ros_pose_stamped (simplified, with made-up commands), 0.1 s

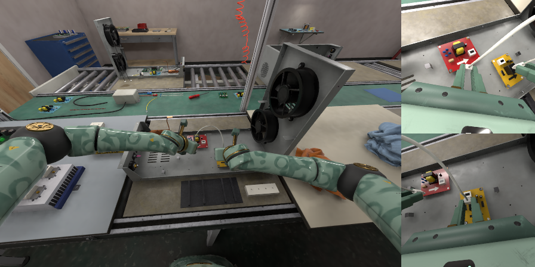R 524 -122 881, 68 3 -73, 4 -100 -1, 15. L 572 15 880, 57 -39 -72, -56 -83 1, 15. Base. Head -2 45. Camera 147 -3 1378, 71 -2 -71, -3 -100 0
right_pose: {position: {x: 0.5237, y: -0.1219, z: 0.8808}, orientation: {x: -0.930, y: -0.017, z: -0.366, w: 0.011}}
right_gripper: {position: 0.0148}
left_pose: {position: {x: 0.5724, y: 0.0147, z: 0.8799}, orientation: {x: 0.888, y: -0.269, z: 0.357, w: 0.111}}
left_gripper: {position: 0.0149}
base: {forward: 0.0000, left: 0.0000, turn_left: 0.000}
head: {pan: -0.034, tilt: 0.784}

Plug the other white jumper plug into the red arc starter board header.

right_pose: {position: {x: 0.5332, y: -0.1213, z: 0.8772}, orientation: {x: -0.930, y: -0.018, z: -0.366, w: 0.011}}
right_gripper: {position: 0.0000}
left_pose: {position: {x: 0.5724, y: 0.0147, z: 0.8800}, orientation: {x: 0.888, y: -0.269, z: 0.357, w: 0.112}}
left_gripper: {position: 0.0000}
base: {forward: 0.0000, left: -0.0002, turn_left: 0.000}
